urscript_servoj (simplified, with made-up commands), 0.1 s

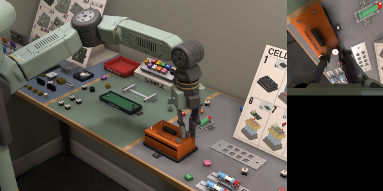R joints 25 106 94 84 73 88 -152, 449 -531 73, 0 0 -100, 70 -72 0, 21. Torso joints 563. Base. Camera -648 -953 856, 78 40 -49, 43 -90 -5
servoj([0.4323, 1.8566, 1.6393, 1.4594, 1.2807, 1.5336, -2.6492])
rq_move(210)
set_torso([0.563])
set_base([0.000, 0.000, 0.0000])

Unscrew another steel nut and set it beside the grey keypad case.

servoj([0.4300, 1.8444, 1.6242, 1.4634, 1.2941, 1.5451, -2.4459])
rq_move(191)
set_base([0.000, 0.000, 0.0001])
